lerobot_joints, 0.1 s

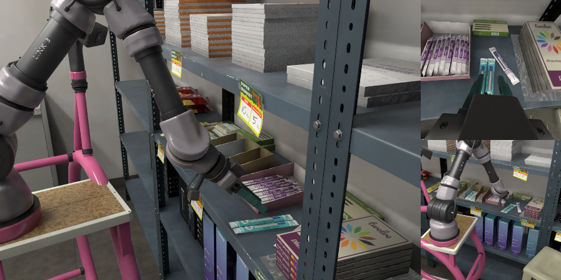R joints -81 35 -25 126 -29 -35 45, 495 456 1021, 22 67 -71, 95 -31 0, 33. Camera 1140 -61 1493, -81 48 -35, 51 86 -1
{"j1.pos": -81.2, "j2.pos": 34.6, "j3.pos": -25.1, "j4.pos": 126.0, "j5.pos": -29.3, "j6.pos": -34.9, "j7.pos": 45.0, "grip.pos": 41}

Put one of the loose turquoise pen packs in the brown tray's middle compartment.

{"j1.pos": -80.8, "j2.pos": 35.5, "j3.pos": -25.0, "j4.pos": 125.7, "j5.pos": -28.8, "j6.pos": -35.6, "j7.pos": 44.9, "grip.pos": 41}
